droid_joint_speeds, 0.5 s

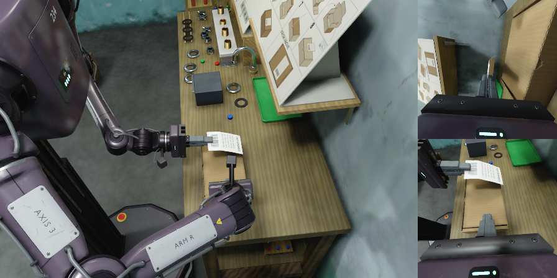R joints 37 44 -64 84 -51 8 22, 453 -82 121, 2 71 -71, 100 -2 1, 0. L joints -15 17 -59 89 60 9 -72, 408 66 140, 99 -2 -11, -11 0 -99, 0. Torso joints 898. Base. Camera 416 -567 916, -1 64 -77, 99 -8 -8

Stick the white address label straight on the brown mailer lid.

[0.00, 0.00, 0.00, 0.00, 0.00, 0.00, 0.00, 1.00, 0.04, -0.39, -0.06, -0.36, 0.02, 0.05, -0.09, 1.00, 0.000, 0.000, 0.000, 0.000]
